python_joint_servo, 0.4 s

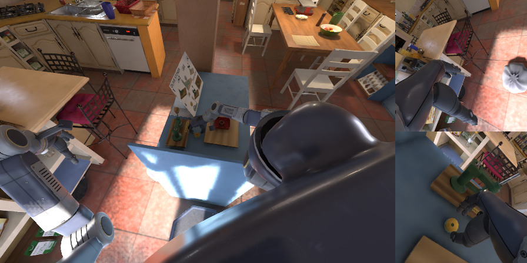R joints 62 56 -104 49 114 -43 -80, 509 -336 912, 0 0 -100, 65 76 0, 44, tips 15 18 125, 24 76 126, 7 77 126, -10 40 66, -21 39 59. L joints 0 37 -1 101 0 -101 1, 545 189 1209, 0 0 -100, -100 0 0, 96, tips 15 12 123, 21 -106 124, 4 -106 125, -13 -107 122, -28 -104 102. Torso joints 813. Base. Head -36 56. Camera 93 -43 1663, 46 -33 -83, -58 -81 0
right.servo_j([1.074, 0.974, -1.812, 0.861, 1.986, -0.748, -1.403])
right.gripper.move(0.044)
right.move_thumb(0.015, 0.018, 0.125)
right.move_index(0.024, 0.076, 0.126)
right.move_middle(0.007, 0.077, 0.126)
right.move_ring(-0.010, 0.040, 0.066)
right.move_little(-0.021, 0.039, 0.059)
left.servo_j([0.000, 0.639, -0.017, 1.770, 0.000, -1.763, 0.017])
left.gripper.move(0.096)
left.move_thumb(0.015, 0.012, 0.123)
left.move_index(0.021, -0.106, 0.124)
left.move_middle(0.004, -0.106, 0.125)
left.move_ring(-0.013, -0.107, 0.122)
left.move_little(-0.028, -0.104, 0.102)
torso.move(0.813)
base.move(0.000, 0.000, 0.000)
head.move(-0.620, 0.971)

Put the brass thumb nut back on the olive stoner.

right.servo_j([1.056, 0.948, -1.792, 0.818, 1.987, -0.748, -1.438])
right.gripper.move(0.046)
right.move_thumb(0.015, 0.016, 0.125)
right.move_index(0.024, 0.077, 0.126)
right.move_middle(0.007, 0.078, 0.126)
right.move_little(-0.022, 0.039, 0.059)
left.servo_j([0.000, 0.640, -0.017, 1.769, 0.000, -1.763, 0.017])
head.move(-0.618, 0.970)
